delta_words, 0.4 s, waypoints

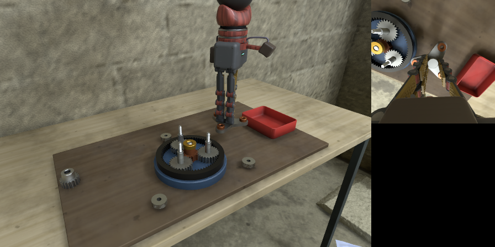R 99 265 560, -1 100 0, 49 1 87, 24. Base. Camera 367, -2 46 89, 100 3 0

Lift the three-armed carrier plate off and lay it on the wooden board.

R right 14 down 51 away 13 tipaway 0 close 10 B500500500
